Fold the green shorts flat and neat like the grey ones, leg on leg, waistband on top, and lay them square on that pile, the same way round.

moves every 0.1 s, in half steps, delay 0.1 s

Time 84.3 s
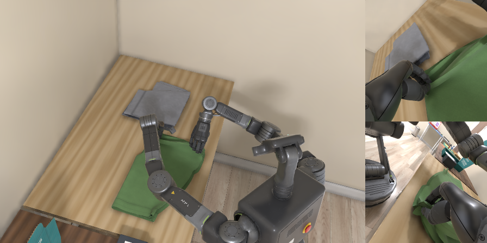C547 R552846530496599485473484405002t514543622i516560625m504559624r487555622l473556609e626818535 L500846543498600494473494404000t516452621i522442626m504446624r487450622l472448609e508801447

R502506501 L502508504t503478488i497520491m500507496r500498500l500498500
L502502504t501497498i498509496m500501499r500495500l500495500
L504498505t500513503i501499499m500494501r500492500l500491500
L504496505t501513504i503502499m501495501l500494500
L502496504t500519504i501495500m501491501r500491500l500492500
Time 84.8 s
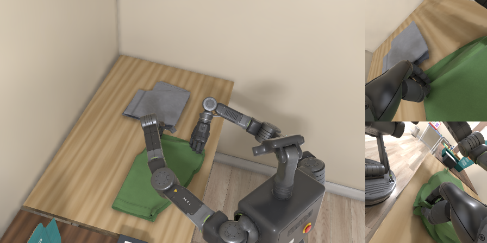C547 R552847530495599484473484405002t514543622i516560625m504559624r487555622l473556609e627819535 L500848545498600493473493404001t515458622i521442625m504443625r487444622l472441609e511801450

L504498505t500508501i500497500m500497500r500496500l500496500
L504498505t500508500i500493500m500493500r500492500l500492500
L504498505t500500499i500498500m500499500r500498500l500498500
L502496504t500505500i500494500m500494500r500493500l500494500
L502496504t500502500i500497500m500498500r500497500l500498500
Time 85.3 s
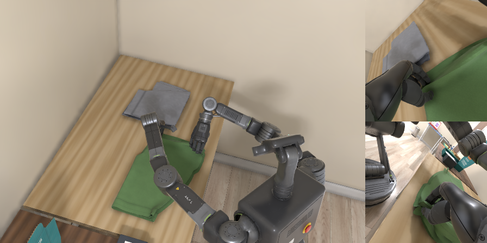C547 R552847530495599484473484405002t514543622i516560625m504559624r487555622l473556609e627819535 L501848547498600493473493404022t515472624i521435625m504435625r487434622l472433609e514800453

L502496504t500507500i500493500m500493500r500493500l500492500
L504498505t500502500i500498500m500498500r500498500l500498500
L505498503t500507500i500494500m500493500r500494500l500493500
L505498503t500502500i500498500m500497500r500498500l500498500
L501498503t500507500i500494500m500493500r500494500l500494500
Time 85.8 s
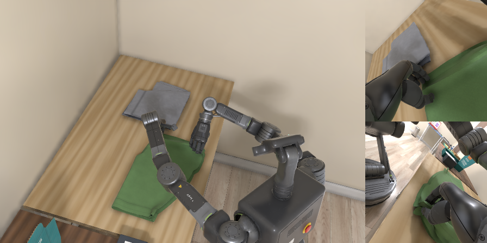C547 R552847530495599484473484405002t514543622i516560625m504559624r487555622l473556609e627819535 L502848548498600493473493404035t515478624i521428625m504428625r487427622l472425609e516799455

L502496504
Li500496500
hold
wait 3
L503498495
hold
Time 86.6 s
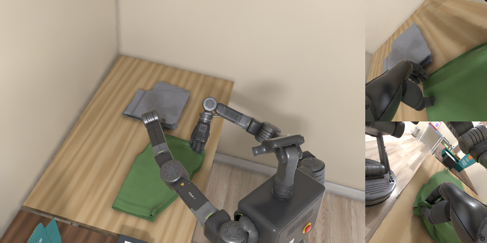C547 R552847530495599484473484405002t514543622i516560625m504559624r487555622l473556609e627819535 L502848550498600493473493404046t515484624i521423625m504423625r487423622l472421609e519798457

L501498494
hold
hold
hold
L503500495
L502504497504500498500
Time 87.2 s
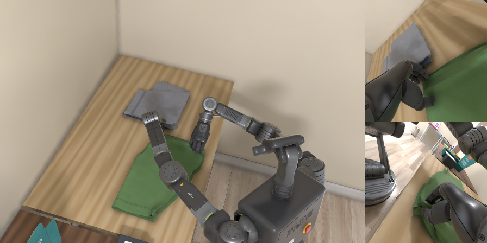C547 R552847530495599484473484405002t514543622i516560625m504559624r487555622l473556609e627819535 L502848549498600493473493404046t515484624i521423625m504423625r487423622l472421609e518798456

L504508498506500497500
L504508498508502498500
L504506498
L502506497503500499500
L502506497
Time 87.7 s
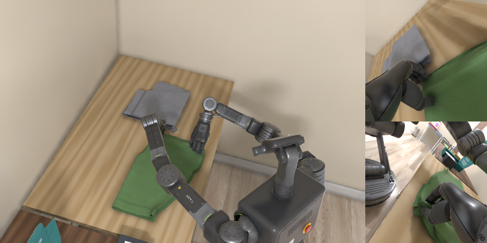C547 R552847530495599484473484405002t514543622i516560625m504559624r487555622l473556609e627819535 L502850550499600498472498404046t515484624i521423625m504424625r487423622l472421609e516801454

Lt501499500
L502506497
Lm499498501
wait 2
Lm500498502
Lt501498501i500498501
Lm500497502
Lt501498500
hold
Lt501496499i500501500m500498501r500501500l500501500
L501508494
L500506491t500496500i500503500m500501501r500503500l500503500
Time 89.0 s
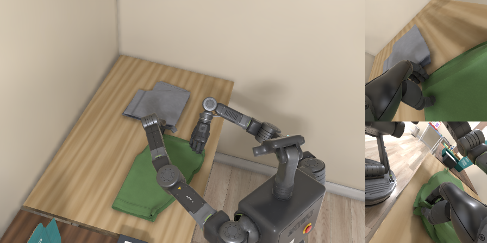C547 R552847530495599484473484405002t514543622i516560625m504559624r487555622l473556609e626819535 L502850550499600498473498404044t515483625i521423626m504424625r487423622l472421609e516801454

L499506490500500500500t500493499i500505499m500502499r500507500l500507500
L499506490t501486498i500509499m500505499
L500506488t502477494i500514497m500508498r500505500l500505500
L500506488500500500500t502474492i499515496m500508498r500503500l500503500
L500504491501500498500t502482494i499512497m500507499r500505500l500504500
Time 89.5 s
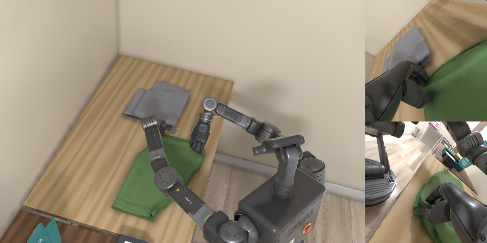C547 R552847530495599484473484405002t514543622i516560625m504559624r487555622l473556609e627819535 L502850549499600499473499404025t516470623i521432625m504429624r487430622l472428609e513803452

L499504493t500493498i500505499r500505500l501505500
L498504492t500500501i500503500m500502501r500505500l501505500
L499506490500500500500t500501502i500503500m500502501r500504500l500504500
L499506490t499503502i500502500m500501501l500503500
L499508490500500500500m500502501r500503500l500503500
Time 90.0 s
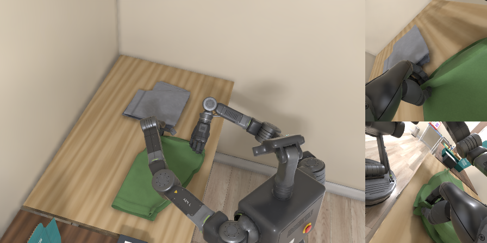C547 R552847530495599484473484405002t514543622i516560625m504559624r487555622l473556609e627819535 L502850548500600501472500404010t516461621i521437624m504435624r487438622l472436609e511804450

L497508489501500498500i500502500
L498508487i500503500
L498508487t500495499i500506499m500503500r500501500l500501500
L497510489500500500500r500501500
Lt500497500l500501500
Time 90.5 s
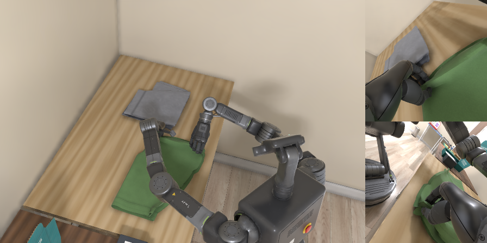C547 R552847530495599484473484405002t514543622i516560625m504559624r487555622l473556609e627819535 L502850547501600502472502404008t516461622i521439625m504437624r487440622l473439609e509805447

L498508492t500499500i500504499r500502500l500502500
Lt500502501i500503500
Lt500504501i500502500
Lt499505501
Lt499504502i500501500r500501500l500501500
Lt499504502
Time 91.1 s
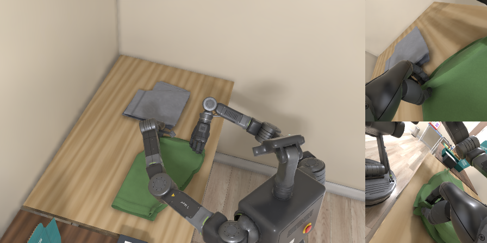C547 R552847530495599484473484405002t514543622i516560625m504559624r487555622l473556609e627819535 L501850546501600503472503404010t516463622i521438625m504438625r487442622l473441609e509806447

hold
L499510493t500501500i500503499m500502500
L499510490r500501500
L498510487t500497499i500505499m500503500
L496510486500500500500t501490497i500508498m500504499
L496510486t502481492i500513495m500507497
L496508486501500498500t503474488i499517493m501509496l500501500
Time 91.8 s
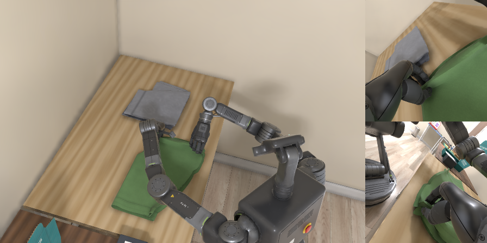C547 R552847530495599484473484405002t514543622i516560625m504559624r487555622l473556609e627819535 L501850546501600503472503404007t516461622i521440625m504439625r487444622l472441609e508806446

L496510486t504469483i499521491m501511496
L498510487t504469482i499523490
L498510487500500500500i499524490m500512495r500501500l500501500
L498510487t505470482m500513495r500502500l500502500
L495510488t505470482i501525489
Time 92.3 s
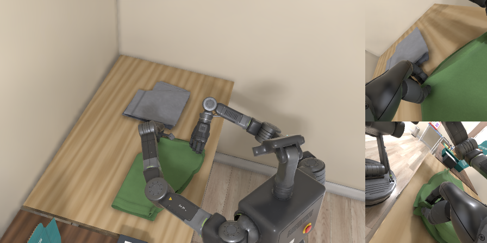C547 R552847530495599484473484405002t514543622i516560625m504559624r487555622l473556609e627819535 L501850544502600506472506404002t515456621i519439625m504440625r487444622l472443609e505808443

Li502526489m501513495r500502500
Lt506470482l500501500
L498508495
Li500527488m501513494r500501500l500501500
Lt504469481r500502500
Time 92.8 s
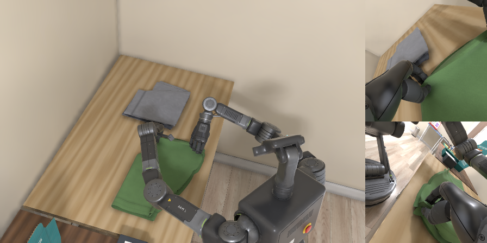C547 R552847530495599484473484405002t514543622i516560625m504559624r487555622l473556609e627819535 L500850543502600506472506404001t517455621i521439626m504440625r487446622l472445609e505808442

Lt504469481m500514494
hold
Li497527488
Ll500501500
hold
Lt503468481m501514494
R499494497 L501504494i497527488
R498488495 L501496494
R498482492501502498500e498488503 L499488493497498501500i497528488
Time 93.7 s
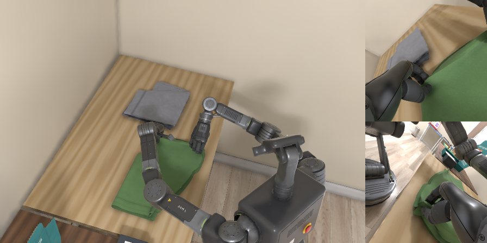C547 R552847530495599484473484405002t514543622i516560625m504559624r487555622l473556609e626818535 L500849543502600506472506404001t518456621i522439626m504441626r487448622l472446609e504808442

R498480492 L499480493r500501499l500501500
R500478491 L499474493t503467480m501514493
R500476488501500498500 L500470491498500499500i497528487r500501500
R498476487503500499500 L499468490m501514493
R496476486503500499500 L498470487i497529487r500501500l500501500
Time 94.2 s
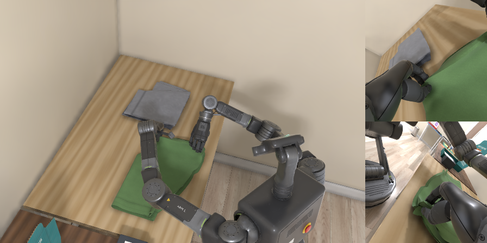C547 R551843529496599485472485405002t514543622i516560625m504559624r487555622l473556609e626816536 L500845542501600504473505404000t518456622i522439627m503442626r487449621l472447609e503806441

R496478486503500499500 L496472486
R497478485503500499500 L497472485t503466479
R497480485503500499500 L497474485
R498482487503500499500 L497478485
R498484487503500499500 L499480486
